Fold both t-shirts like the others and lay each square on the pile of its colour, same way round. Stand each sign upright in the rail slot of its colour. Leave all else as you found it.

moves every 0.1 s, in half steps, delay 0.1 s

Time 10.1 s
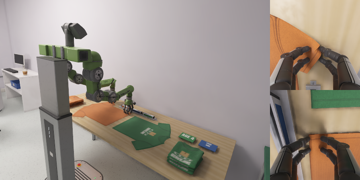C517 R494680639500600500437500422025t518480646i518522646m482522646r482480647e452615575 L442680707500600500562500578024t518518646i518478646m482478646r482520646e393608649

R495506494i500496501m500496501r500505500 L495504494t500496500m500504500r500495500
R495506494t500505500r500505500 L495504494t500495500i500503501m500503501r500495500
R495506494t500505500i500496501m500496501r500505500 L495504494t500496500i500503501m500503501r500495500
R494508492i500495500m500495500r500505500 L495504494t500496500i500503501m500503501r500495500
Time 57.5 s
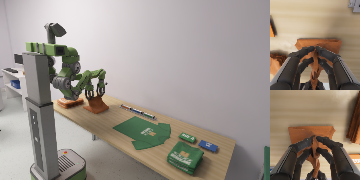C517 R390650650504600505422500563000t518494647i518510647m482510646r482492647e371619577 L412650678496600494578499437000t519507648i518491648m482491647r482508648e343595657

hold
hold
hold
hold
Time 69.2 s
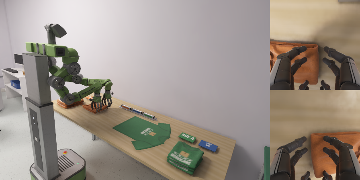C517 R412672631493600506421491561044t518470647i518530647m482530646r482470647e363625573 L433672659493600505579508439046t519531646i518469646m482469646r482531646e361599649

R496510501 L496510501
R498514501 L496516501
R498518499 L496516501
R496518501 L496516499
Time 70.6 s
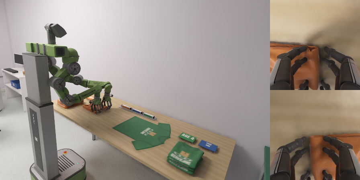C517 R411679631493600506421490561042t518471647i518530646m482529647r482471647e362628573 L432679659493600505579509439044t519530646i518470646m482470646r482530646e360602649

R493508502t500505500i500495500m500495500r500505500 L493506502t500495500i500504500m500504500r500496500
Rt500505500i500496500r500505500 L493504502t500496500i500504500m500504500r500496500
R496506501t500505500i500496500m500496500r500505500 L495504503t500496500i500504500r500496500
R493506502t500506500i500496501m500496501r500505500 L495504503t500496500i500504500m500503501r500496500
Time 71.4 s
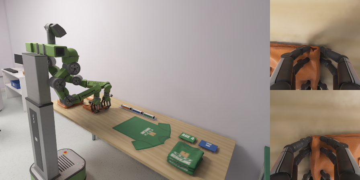C517 R409679633493600507421490561020t518485647i518520647m482521646r482482647e363628572 L430679660493600505579509439024t519519646i518479646m482477646r482520646e359603649

Rt500506500i500495500m500496500r500505500 L493506502t500496500i500504500m500503500r500496500
R494508500t500506499i500495500m500495500r500506500 L493504502t500495500i500504500m500503501r500495500
R493508502t500506499i500495500r500506499 L493504502t500495500i500504500r500495500
R493506502t500506499i500495500r500507499 L493506502t500495500i500504500m500503501r500495500
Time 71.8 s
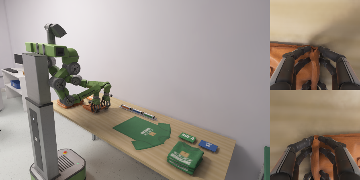C517 R409679633493600507421490561009t518491647i518516647m482518646r482485648e363628572 L430679661493600505579509439016t519514647i518482646m482481646r482517647e358604650

R494508500t500505500i500494500m500501501r500508499 L493506504t500495500i500504500m500504501r500494500
R494508500t500505500i500494500 L493506504t500495500i500505500r500494500
Ri500498499r500503498 Lt500495500i500505500m500504501r500493499
R494508500t500511494i500484493m500485495r500517492 Lt500495500i500505500m500504500r500492499
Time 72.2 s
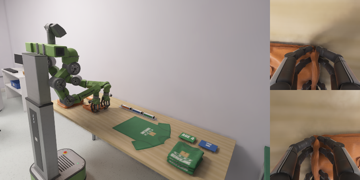C517 R408679634493600507421490561004t518494648i518514648m482518646r482488648e363628572 L429679661493600505579509439007t519509647i518486647m482484646r482514648e357604650

Rt500521488i500471484m500471487r500531483 Lt500494500i500505500m500505500r500492499
Rt500527482i500462476m500463479r500539475 Lt500494500i500506500m500499500r500492499
Rt500526484m500467482r500534478 Lt500495499i500506499r500494498
Ri500463478 Li500507499r500497498
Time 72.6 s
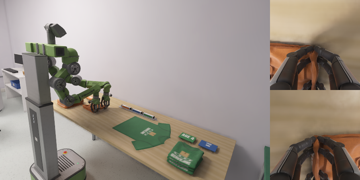C517 R408679634493600506421491561000t518496647i518513646m482513645r482494645e363628572 L429679661493600505579509439000t519504648i518488648m482484647r482510648e357604650

Lt500493496i500510496m500508498r500489495
Lt500483491i500524488m500522491r500475487
Lt500476485i500535478m500533483r500464478
Lt500476484i500536476m500535480r500464475
hold
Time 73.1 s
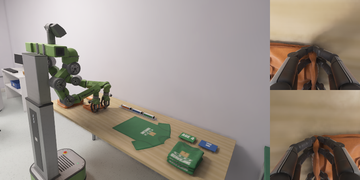C517 R408679634493600506421491561000t518496647i518513646m482513645r482494645e363628572 L429679661493600505579509439000t519499645i518490647m482486645r482506646e357604650

Lr500465476
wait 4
R496498499 L496496501
R496488501 L496486501
R495480503498500499500m500468482 L495478503
R493474502 L494472505
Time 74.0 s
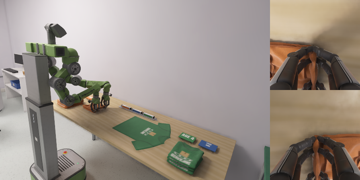C517 R408678634493600506421491561000t518496647i518512646m482512645r482494645e363628572 L428678661493600505579508439000t519499645i518490647m482487645r482506646e357604650

R491468503 L492466506
R488464505 L490464505
R488462507 L489462507
R488462507 L488462507
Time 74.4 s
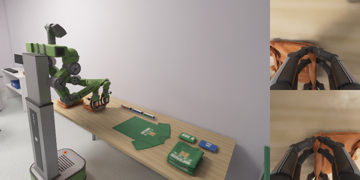C517 R406671635493600506421491561000t518496647i518512646m482512645r482494645e364626572 L427671662494600505579508439000t519499645i518490647m482487645r482506646e355603650

R487462509 L487460509
R485462510 L482460511
R480460513 L479460515
R476460516 L477460514498500501500
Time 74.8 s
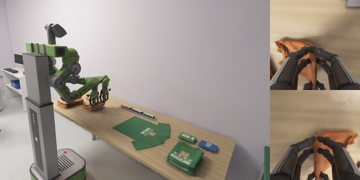C517 R404663637493600506421491561000t518496647i518512646m482512645r482494645e365623573 L424663665494600505579508439000t519499645i518490647m482487645r482506646e352601651

R474462517500500500500 L476462518
R472464517 L473464519
R472466519502500499500 L473464519
R472466519 L473466519
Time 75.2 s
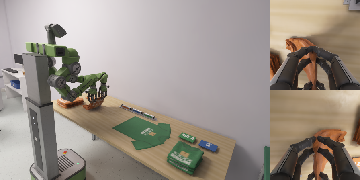C517 R399655640494600506421491561000t518496647i518512646m482512645r482494645e367619574 L419655668494600504579507439000t519499645i518490647m482487645r482506646e348598652

R473468519 L473470519498500501500
R474474517 L474472517
R476478516 L476476516
R480480513 L479480515
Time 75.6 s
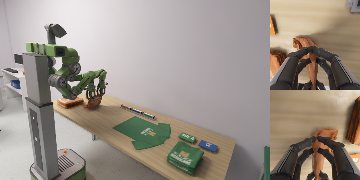C517 R393649645494600507421491561000t518496647i518512646m482512645r482494645e368616575 L414648672494600503579507439000t519499645i518490647m482487645r482506646e344596654

R488486507 L487488509
hold
R496500499 L498500499500500500500
hold
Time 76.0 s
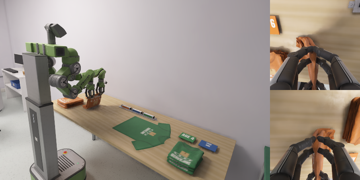C517 R392647646494600507421491561000t518496647i518512646m482512645r482494645e369614576 L412647674493600503579507439000t519499645i518490647m482487645r482506646e342595654

hold
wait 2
R498496499e500500500 L498496499e500496500
R498488499e500490500 L498486499e500486500
R498474499e500476500 L498472499e500476500
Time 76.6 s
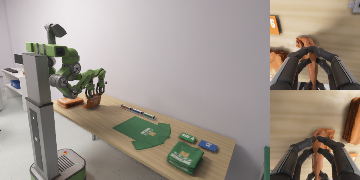C517 R392646646494600507421491561000t518496647i518512646m482512645r482494645e369614576 L413646674494600503579507439000t519499645i518490647m482487645r482506646e342595654

R498460499e501464502 L498458499e502466501
R496454499e501458502 L496454499e502462501
R496458499e500460500 L496458499e502460501
R498460499e500462500 L496462499e502460501
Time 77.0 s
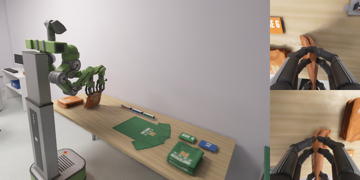C517 R392638646494600507421491561000t518496647i518512646m482512645r482494645e369607576 L413638674494600503579507439000t519499645i518490647m482487645r482506646e342588654

R498460499e500462500 L498460499e502460501
R498458499e500460500 L498458499e502460501
R496458499e500460500 L498458499e502460501
R496462499e500462500 L498460499e500460500
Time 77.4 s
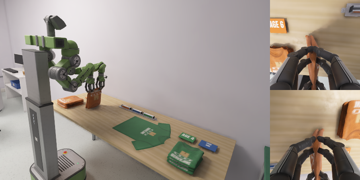C517 R392629646494600507421491561000t518496647i518512646m482512645r482494645e369599576 L413629674494600503579507439000t519499645i518490647m482487645r482506646e342580654

R496462499e500462500 L498462499e500462500
R498462499e500462500 L496462501e500462500
R498460499e500462500 L496460501e500462500
R498462499e500464500 L498460499e502462501
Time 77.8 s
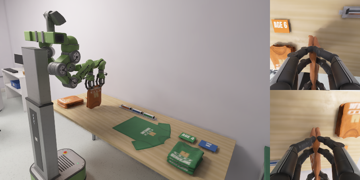C517 R392621646494600507421491561000t518496647i518512646m482512645r482494645e369590576 L412621674494600503579507439000t519499645i518490647m482487645r482506646e342571654

R498462499e500464500 L498462499e502462501
R498466499e500466500 L498466499e500466500
R496476499e501474498 L496476499e499472502
R496488499e499488498 L496488499e499484502
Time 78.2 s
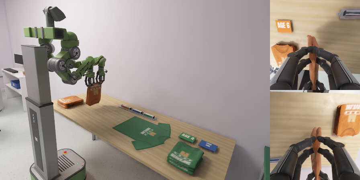C517 R392614646494600507421491561000t518496647i518512646m482512645r482494645e369583576 L413614674494600503579507439000t519499645i518490647m482487645r482506646e342564654

hold
hold
hold
hold
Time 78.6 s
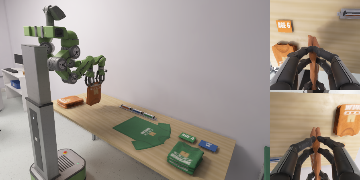C517 R392613646494600507421491561000t518496647i518512646m482512645r482494645e369581576 L412613674494600503579507439000t519499645i518490647m482487645r482506646e342562654

hold
hold
hold
hold
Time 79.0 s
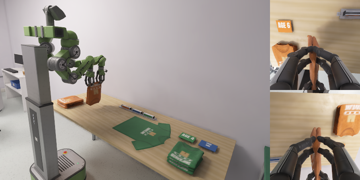C517 R392613646494600507421491561000t518496647i518512646m482512645r482494645e369581576 L413613674494600503579507439000t519499645i518490647m482487645r482506646e342562654

hold
hold
hold
hold
hold
